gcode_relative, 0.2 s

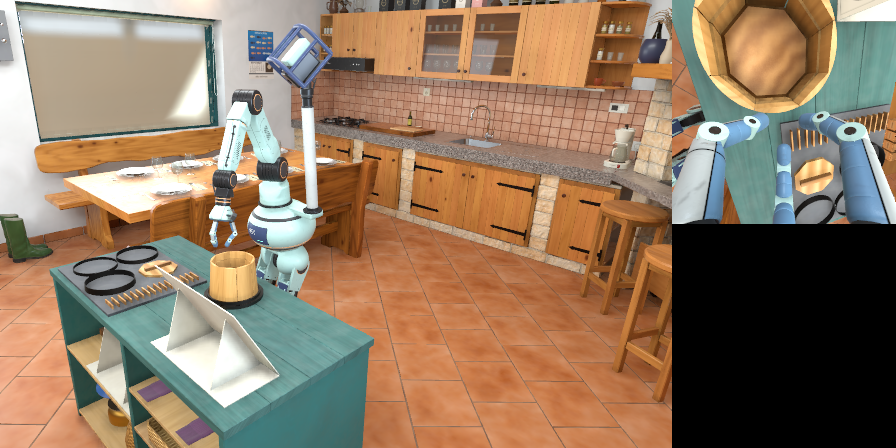R 420 203 191, 24 13 -96, 81 -57 12, 40, tips 0 -28 147, 24 14 146, -24 14 146. Base. Camera 1349 1705 897, -69 -65 -34, -69 72 3

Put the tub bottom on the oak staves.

G91 G1 X26.3 Y-37.8 Z-25.0 A2.7 B0.3 C-11.8 S39.9
